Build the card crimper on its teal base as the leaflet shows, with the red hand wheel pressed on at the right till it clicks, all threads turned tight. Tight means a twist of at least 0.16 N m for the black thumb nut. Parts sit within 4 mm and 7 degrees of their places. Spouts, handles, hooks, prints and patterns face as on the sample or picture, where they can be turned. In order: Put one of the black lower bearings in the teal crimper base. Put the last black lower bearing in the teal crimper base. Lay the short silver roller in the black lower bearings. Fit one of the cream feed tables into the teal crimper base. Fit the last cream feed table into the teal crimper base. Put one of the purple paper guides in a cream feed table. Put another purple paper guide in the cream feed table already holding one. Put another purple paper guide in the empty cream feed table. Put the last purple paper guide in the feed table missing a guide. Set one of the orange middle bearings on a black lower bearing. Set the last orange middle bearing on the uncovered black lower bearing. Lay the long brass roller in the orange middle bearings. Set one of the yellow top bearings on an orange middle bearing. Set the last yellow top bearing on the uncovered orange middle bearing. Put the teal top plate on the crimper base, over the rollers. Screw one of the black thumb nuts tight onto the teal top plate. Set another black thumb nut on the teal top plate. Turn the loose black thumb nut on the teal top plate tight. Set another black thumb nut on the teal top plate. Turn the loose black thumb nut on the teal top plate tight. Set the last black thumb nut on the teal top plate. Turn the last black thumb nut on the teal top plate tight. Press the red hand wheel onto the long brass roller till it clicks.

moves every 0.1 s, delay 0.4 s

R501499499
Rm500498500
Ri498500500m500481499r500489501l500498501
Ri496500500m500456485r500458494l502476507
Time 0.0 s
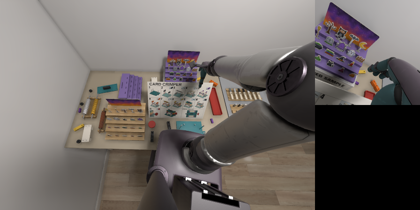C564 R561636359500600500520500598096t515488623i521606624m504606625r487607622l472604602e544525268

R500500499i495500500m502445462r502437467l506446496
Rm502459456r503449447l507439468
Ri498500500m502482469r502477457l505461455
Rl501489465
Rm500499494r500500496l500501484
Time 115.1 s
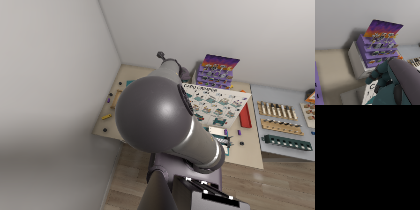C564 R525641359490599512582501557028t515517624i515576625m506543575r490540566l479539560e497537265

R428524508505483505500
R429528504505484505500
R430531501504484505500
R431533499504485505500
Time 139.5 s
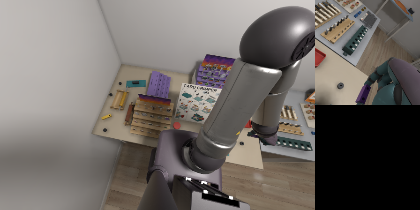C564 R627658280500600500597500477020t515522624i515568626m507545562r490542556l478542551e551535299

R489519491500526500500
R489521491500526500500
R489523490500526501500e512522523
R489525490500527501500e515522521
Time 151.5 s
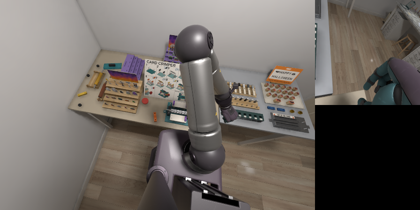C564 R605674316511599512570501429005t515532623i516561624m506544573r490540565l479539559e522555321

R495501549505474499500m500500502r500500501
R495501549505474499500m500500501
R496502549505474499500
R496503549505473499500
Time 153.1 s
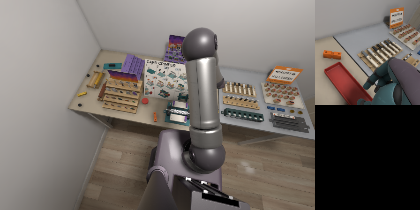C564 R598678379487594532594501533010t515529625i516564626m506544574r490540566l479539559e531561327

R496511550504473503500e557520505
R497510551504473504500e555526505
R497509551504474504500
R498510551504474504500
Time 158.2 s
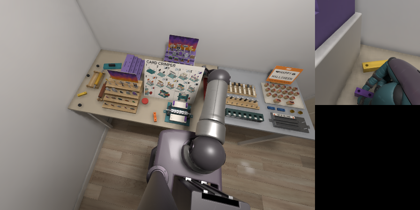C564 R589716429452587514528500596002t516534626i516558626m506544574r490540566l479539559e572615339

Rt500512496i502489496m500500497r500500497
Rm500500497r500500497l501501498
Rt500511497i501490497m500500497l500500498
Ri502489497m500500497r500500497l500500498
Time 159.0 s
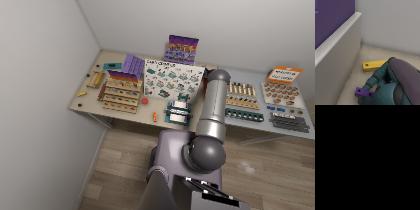C564 R589716429452587514528500596001t516535624i516557626m506544569r490540561l479540555e572615339

R500490499t500509497i501492497m500501498r499501499
R500477499t499506498i500495498m500501500r499502500l500501500
R500460499i500494498m500500502r500501501l500500501
R500445497t500506499m500499503r500500502l501499502
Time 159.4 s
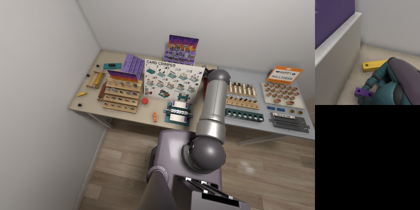C564 R589716429452587514528500596001t516535625i517557626m507544565r490541557l479541552e572615339

R500434494500501500500e493440496
R501430486500503500500
R502431474500506500500
R503439460500510500500
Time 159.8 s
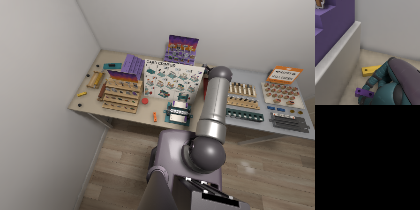C564 R589709429452587514528500596002t515535624i516558626m507545565r490542558l478541552e572610339

R503451445500515500500t501507498i501493498m500500501r500500501l500500501
R503467433500518501500t501508498i501492498
R504483425499520501500t502509497i502491497m500500499r500501499l500501499
R504495422499521501500t502510497i502489497m500501498r500501498e492456475
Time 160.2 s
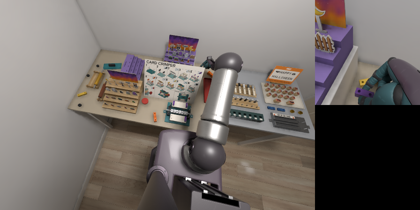C564 R590688425453587516532500595001t515535625i516558626m507544566r490541559l479540554e569590337

R505502420499521500500t502511496i502489496m500500497r500501497l500501498e485467482
R502506420499522500500t501511496i501488496m500501497l500501498e479475489
R499507420499523500500e474482493
R494507421499524500500i502489496r500501499e470486497
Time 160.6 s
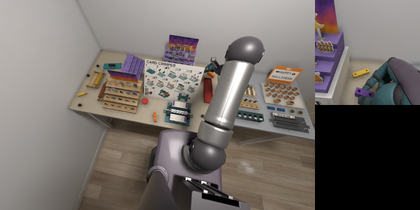C564 R591678406456586525549499587001t516535625i516557626m507544567r490542559l478541554e567568328

R488507422499525500500e465491501
R480507425500526500500
R471507428500526499500
R463507433500526499500
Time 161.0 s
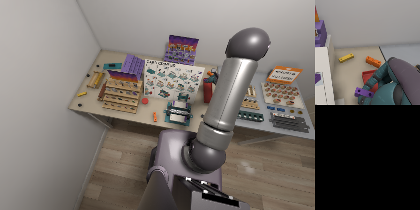C564 R592680383463586534568500573001t516535624i516557626m507545563r490542557l478542551e562558323

R455507437499526499500
R448507443499526500500e427509502
R442507449499526500500e417510494
R437507455500525499500
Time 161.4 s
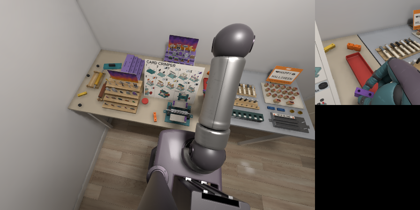C564 R585682361473586543585500552001t516535624i516557626m507545563r490543556l478542551e551556324

R434506461500524499500
R432506464500523500500
R431507467500522500500
R429507469500521501500
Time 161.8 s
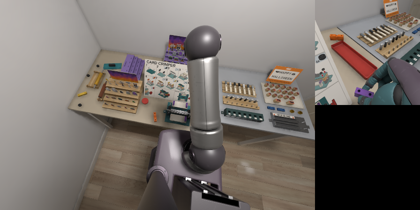C564 R570684344486587548596501527001t516535624i516557626m507545563r490543556l478542551e531558325

R427508469500522501500e462495465
R430512470500521502500
R437519472499519502500
R451524478499515502500
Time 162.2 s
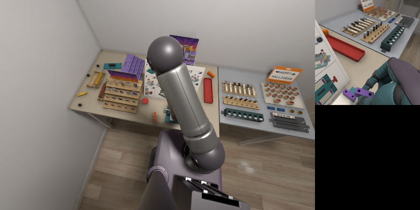C564 R550685334499586550600499504001t516535624i516557626m507545563r490543556l478542551e504559316

R469526486
R484521493
R494514497t501508498i501492497
Rt501506499i500495498m500499501r500499501l501499501
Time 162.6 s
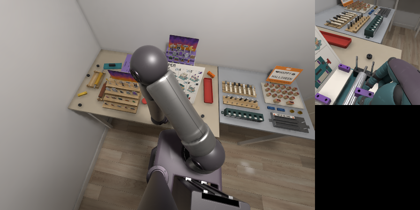C564 R530689326509586550598499482001t516535624i516557626m507545563r490543556l478542551e494559307

Rm500499502r500499502l501499502
R500500499500500500500m500499503r500499503
R501500499m500500503l500499502
hold
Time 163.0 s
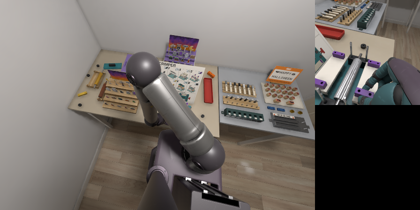C564 R525695323512586549597500477002t516535625i516557626m507545563r490543556l478542551e490565309

R501501499500499500500
R502502499500498500500
R502504498500497500500
R503506497500496500500
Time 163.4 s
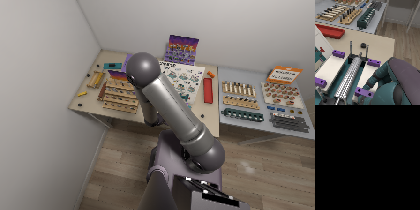C564 R525696323512587549597500477001t517535625i516558626m507544567r490542559l479540554e489566309

R503506497500496500500
R502507498
R502507499
R501507499
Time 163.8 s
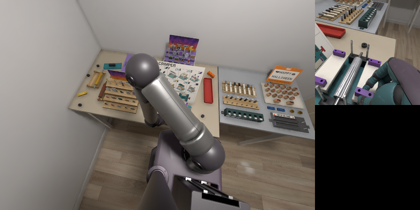C564 R525697323511587549598500478001t517535625i516558626m507544567r490542559l478540554e489566309

R501506499
hold
hold
hold
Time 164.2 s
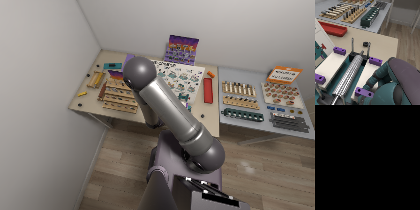C564 R525699323509587549598500481001t517535625i516558626m507544567r490542559l478540554e486569309

hold
hold
hold
hold
hold
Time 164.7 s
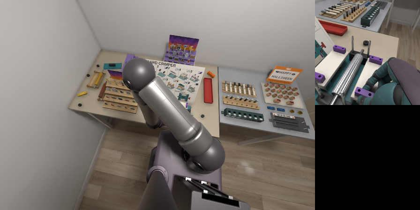C564 R525700323509587549598500481001t517535625i516558626m507544567r490542559l478540554e485571310

R502501499
R502502499
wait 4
Rt500503499i501497499
Rt500501500i500499500
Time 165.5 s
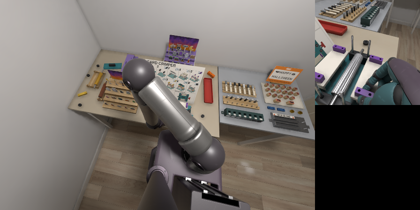C564 R525701323509587549598500481001t517535625i516558626m507544567r490542559l478540554e485571310

Rt500498500i500502500
Rt500496500i499504500
Rt500494500i499506500m500500502r500499502l500500501
Rt499496500i499506500m500499503r500498503l500500502
Ri499505500m500498504r500498503
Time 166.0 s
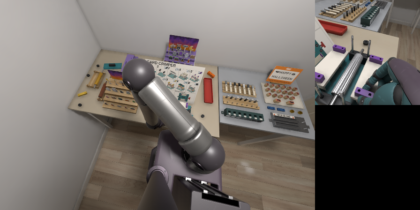C564 R525701323509587549598500481003t517534625i516558626m507544567r490542559l478540554e485571310

Rt499500500i499504500m500499504r500499503l500500502
Rt499501499
Rm499500502r500500502l500500502
Rm499501502r500500502
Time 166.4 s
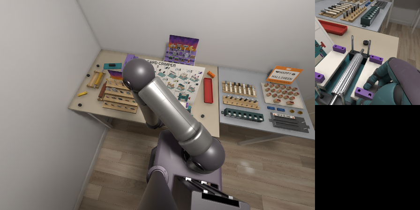C564 R525701323509587549598500481010t516529625i515563625m507544570r490540562l478540555e485571310

Ri500501500
Rl501499502
hold
Ri500499500
R500498500
R500494500
R501488499i500498500
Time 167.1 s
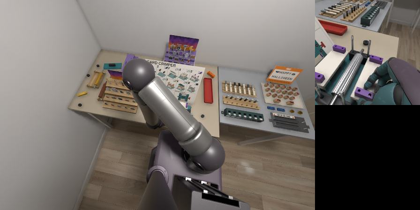C564 R525701323509587549598500481010t515530624i515566625m506544574r490540566l479539559e485571310

R501481499
R501479499
R501480499
R501486499
hold
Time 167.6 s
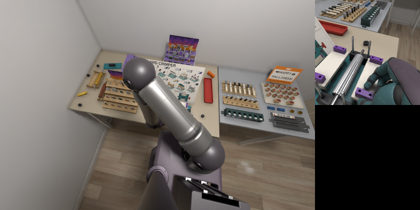C564 R525700323509587549598500482010t515530624i515565625m506544574r490540566l479539560e486570309

R501496499
hold
hold
hold
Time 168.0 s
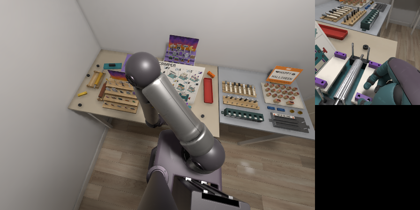C564 R525694323509587549598500482009t515530624i515564625m506544574r490540566l479539560e489564308

hold
Rt500495501i500506501m500500504
Rt499483503i501519503m499502520
Rt500469501i504531501m499523541
Rt500465498i506533498m499555545
Rt501474496i504522496m501553529
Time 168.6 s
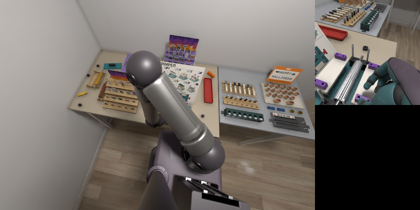C564 R525693323509587549598500481009t515530624i515564625m506544574r490540566l479539560e490563308

Ri505512497m501539508
Ri503504499m501517500
hold
hold
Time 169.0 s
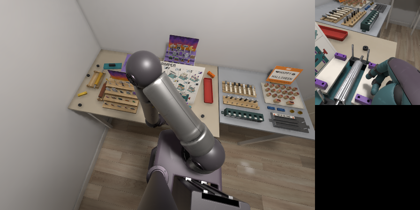C564 R525693323509587549598500482063t515502626i519594627m505565617r490540566l479539560e490563308

hold
hold
hold
hold
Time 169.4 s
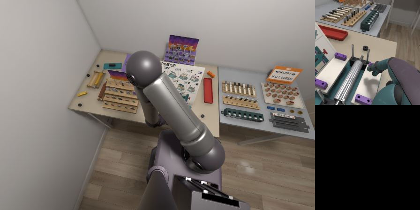C564 R525693323509587549598500482096t515488623i523606624m506606626r490540566l479539560e490563308

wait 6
R499496502498496500500e500495495
R497492506497491500500t500510501i500495501m500494499e504489493
R494487510494485499500i500489501m500488499e509483491
R493484513493480498500t500509501i500494501
R491483515492478497500i500496500
R491483515491476496500t500505501
R489485514491476496500t500501500i500497499
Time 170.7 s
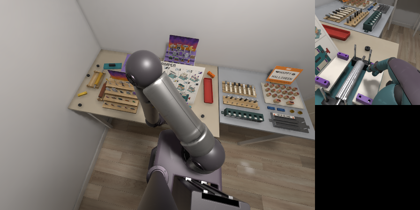C564 R525692324507588548599500486094t515493624i523602625m506602625r490540566l479539560e490562307

R489486513491476496500i500498500
R489488511492476495500
R489490510492476495500
R488492509492476495500
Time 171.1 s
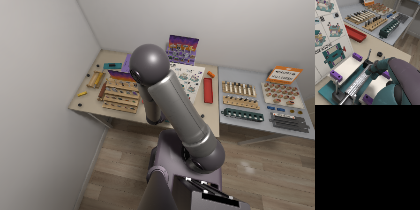C564 R521687328499592540599496510080t515500625i523596626m506594625r490540566l479539560e494555304

R488493508492476495500
R487495507492476494500
R487496506493476494500
R487498505493476494500
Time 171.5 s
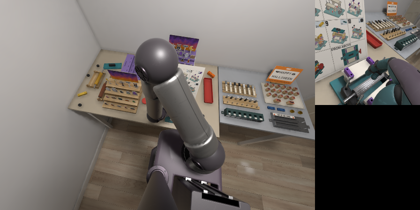C564 R517683332495595529592493538080t515499624i523594626m506594625r490540566l479539560e499549301

R486500504493477494500
R486502502493477493500
R486504501493476493500
R486506499493476493500
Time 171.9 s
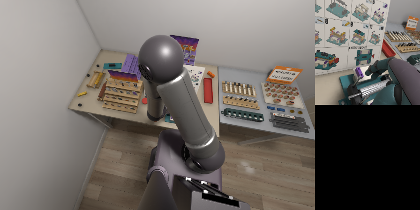C564 R513682334494598521581492558080t515499624i523594626m506594625r490540566l479539560e501548300

R486508498493476493500
R485509496494476492500
R485510496494476492500
R484512494495476492500e486509500
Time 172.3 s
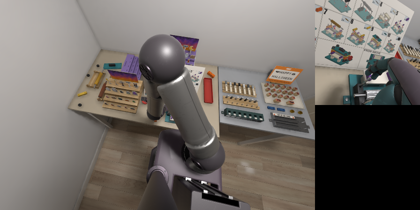C564 R509683335497599512563492577080t515499624i523594626m506594625r490540566l479539560e502547300

R484514493495476492500
R484516492495476492500
R484518491495476492500
R484520489495476492500
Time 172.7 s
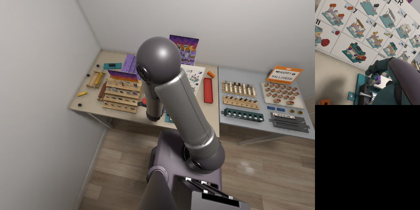C564 R504686334504600505541494591080t515499624i523594626m506594625r490540566l479539560e500548300

R484520488496477492500
R485519488497479492500
R488516490498483493500
R493511492499488496500
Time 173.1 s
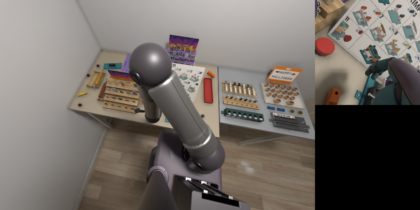C564 R499692331513599501513497599080t515499624i523594626m506594625r490540566l479539560e494553301

R497506495
hold
hold
hold
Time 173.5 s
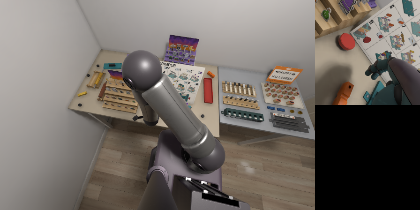C564 R495697328520598501494500600080t515499624i523594626m506594625r490540566l479539560e490557301

R501504499t500498500i500502499m500502500
R501510499i500502499
R501520499i500502500
R501529499
R501533499
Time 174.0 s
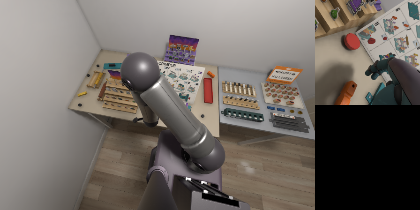C564 R495698328521598502490500600080t515499624i523594626m506594625r490540566l479539560e488559302

R501532499
R501525499
R501519499
hold
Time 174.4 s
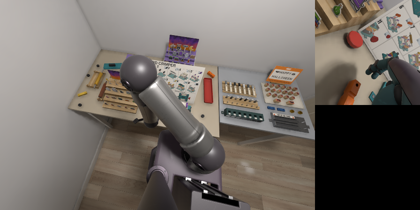C564 R495703328521598502490500600084t515497624i523596625m506596625r490540566l479539560e486564305

hold
hold
hold
R501500499
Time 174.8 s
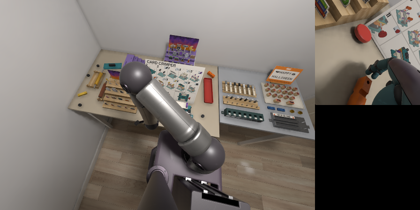C564 R495712327521598502490500600084t515497624i523596625m506596625r490540566l479539560e483574308

hold
Rt500506500i500495500m500494500
hold
Rt500506500i500495500
Rt500506500i500495500m500495500
Rt500506500i500495500m500495500
